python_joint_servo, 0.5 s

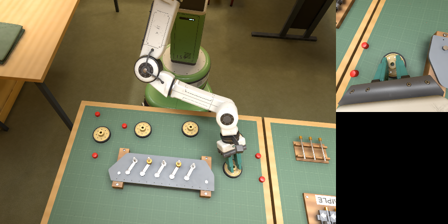R joints -155 -44 73 97 8 -60 -120, 816 315 33, 54 34 -77, 54 -84 0, 23. Torso joints 572. Base. Camera 1162 107 949, -50 -9 -86, -20 98 1
arm.servo_j([-2.703, -0.769, 1.273, 1.685, 0.143, -1.041, -2.086])
arm.gripper.move(0.023)
torso.move(0.572)
base.move(0.000, 0.000, 0.000)

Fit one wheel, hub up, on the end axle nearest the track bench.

arm.servo_j([-2.649, -0.820, 1.285, 1.818, 0.187, -1.155, -2.075])
arm.gripper.move(0.000)
